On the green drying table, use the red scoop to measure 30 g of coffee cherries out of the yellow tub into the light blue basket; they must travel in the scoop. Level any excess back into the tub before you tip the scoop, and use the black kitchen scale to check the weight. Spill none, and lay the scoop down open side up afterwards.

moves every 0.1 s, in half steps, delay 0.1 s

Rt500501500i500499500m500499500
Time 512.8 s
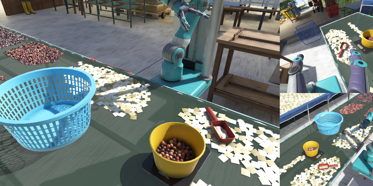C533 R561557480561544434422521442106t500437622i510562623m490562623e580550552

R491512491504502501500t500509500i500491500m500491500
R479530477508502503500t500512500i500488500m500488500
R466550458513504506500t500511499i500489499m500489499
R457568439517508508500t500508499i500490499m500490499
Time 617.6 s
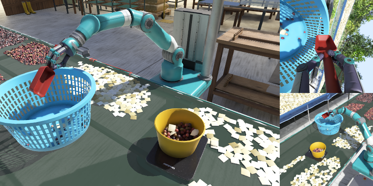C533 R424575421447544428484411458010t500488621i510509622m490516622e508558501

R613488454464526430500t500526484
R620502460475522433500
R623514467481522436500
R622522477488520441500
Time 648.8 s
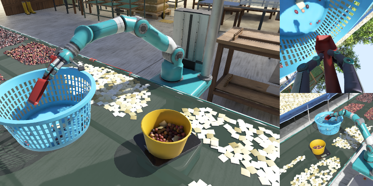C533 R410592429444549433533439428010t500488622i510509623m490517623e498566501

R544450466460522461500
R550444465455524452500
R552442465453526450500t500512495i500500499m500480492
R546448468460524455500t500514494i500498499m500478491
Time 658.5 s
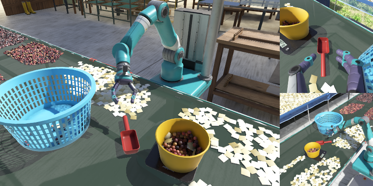C533 R482612419504559420403485483047t500468622i510530623m490530624e522548506

R499492504
hold
hold
hold
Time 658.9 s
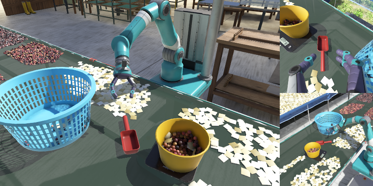C533 R482610420504562422403486483047t500468622i510530623m490530624e522548506

hold
hold
hold
hold
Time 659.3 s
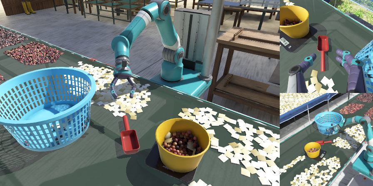C533 R482610420505562422403486483047t500468622i510530623m490530624e522548506

hold
hold
hold
hold
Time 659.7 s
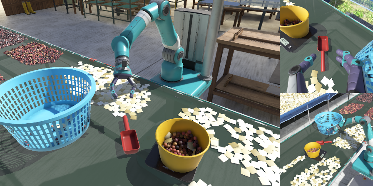C533 R482610420505562422403486483047t500468622i510530623m490530624e522548506

hold
hold
hold
hold
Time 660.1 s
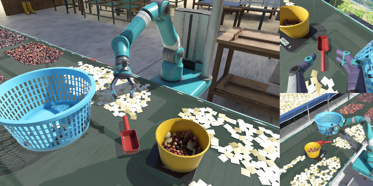C533 R482610420505562422403486483047t500468622i510530623m490530624e522548506

hold
hold
hold
hold
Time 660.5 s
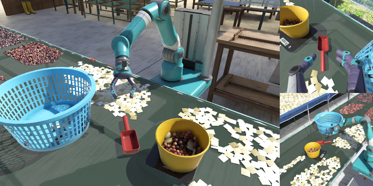C533 R482610420505562422403486483047t500468622i510530623m490530624e522548506

done
